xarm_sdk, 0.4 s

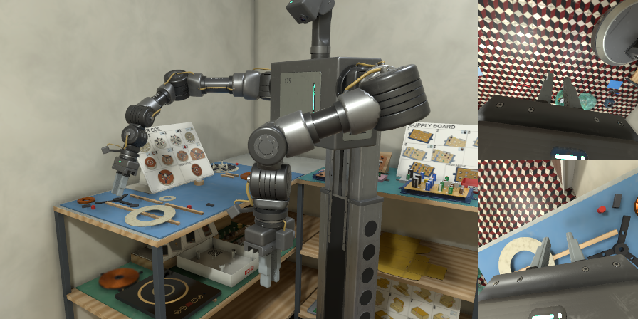R 663 -358 930, 38 9 -92, 23 -97 0, 32. L 499 400 913, 0 0 -100, -94 -35 0, 20. Base. Camera 896 1009 1312, -46 -86 -20, -88 47 -1
right.set_servo_cartesian([663.2, -358.3, 929.5, -179.9, -22.8, 13.4])
right.set_gripper_position(247)
left.set_servo_cartesian([499.4, 400.0, 913.4, -180.0, -0.1, -69.7])
left.set_gripper_position(153)
base.move(0.0, 0.0, 0.0)

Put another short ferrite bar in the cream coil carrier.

right.set_servo_cartesian([713.6, -470.6, 913.8, -180.3, -32.7, -9.2])
left.set_servo_cartesian([499.5, 400.4, 913.5, -180.0, -0.1, -69.7])
